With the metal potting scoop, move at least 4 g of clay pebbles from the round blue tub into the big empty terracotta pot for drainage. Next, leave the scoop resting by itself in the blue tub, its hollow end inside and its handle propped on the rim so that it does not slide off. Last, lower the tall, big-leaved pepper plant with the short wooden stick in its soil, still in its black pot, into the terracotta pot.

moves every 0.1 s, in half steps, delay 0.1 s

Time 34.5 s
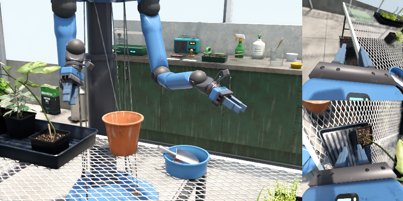C516 R423593568496585447465449421030e403593657 L592598569568539438437489423039e515586676

R499478502e499478502 L499478502e500478500
R500492500
hold
hold
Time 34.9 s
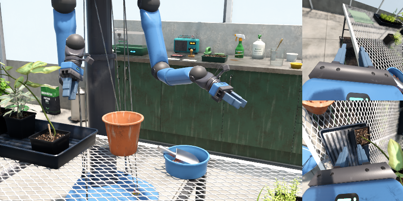C516 R423590568496585447465449421030e402590657 L592596569568539438437489423039e515583676

hold
hold
R498506499502500501500
R498516495505502504500 L500498500
R497532490511502506500
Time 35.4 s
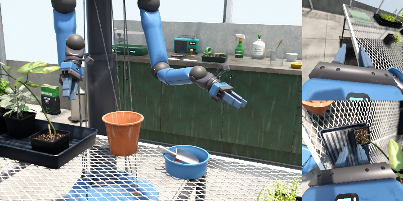C516 R423591568496585448465450421030e403590657 L592595569568539438437489423039e515583676

R496544488519502507500
R492550482524504505500
R488546476525504503500
R482538470523504502500
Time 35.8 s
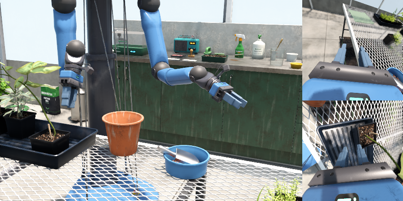C516 R421601564491592461465460415030e404589650 L592595569568539438437489423039e515583676

R480530467521504501500
R483520472515502501500
R490510481508502501500
R495502492
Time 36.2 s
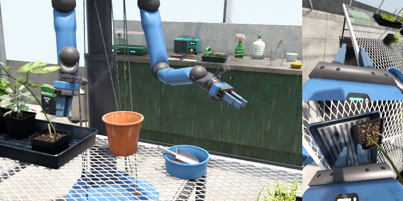C516 R417607558490596474463472411030e405587641 L592596569568539438437489423039e515583676

hold
hold
hold
R498506495
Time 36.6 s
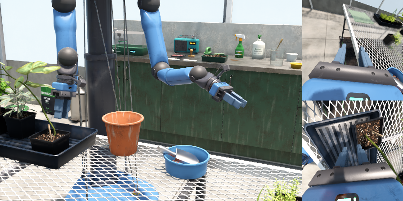C516 R417607557489596475463472411030e405587641 L592595569568539438437489423039e515583676

R494514487500498500500
R490524477
R485530471500498500500
R486532474
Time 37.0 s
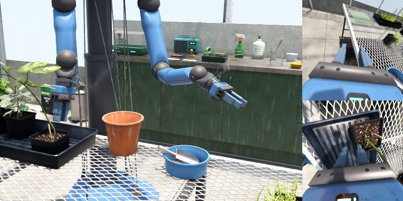C516 R415611554489596475464473411030e405586640 L592595569568539438437489423039e515583676

R490530481
R493526489
R498522495
R499518497
